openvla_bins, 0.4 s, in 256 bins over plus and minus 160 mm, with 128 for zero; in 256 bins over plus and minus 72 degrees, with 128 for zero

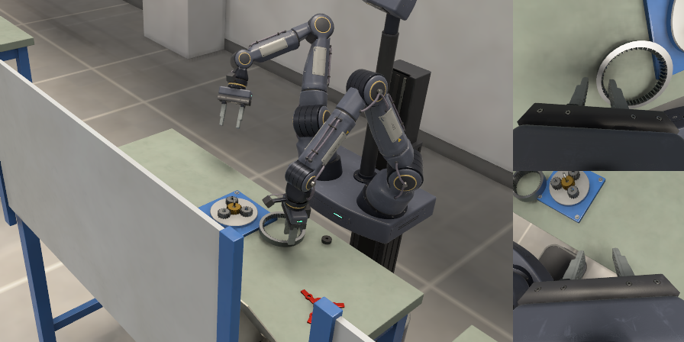R -91 -163 2187, -18 98 -4, -97 -17 16, 48. L 99 192 1889, -11 79 60, -20 -61 77, 35. Base. Camera 1208, 5 -84 -53

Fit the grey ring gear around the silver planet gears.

128 128 128 128 128 128 112 125 138 137 126 127 129 81 128 128 128
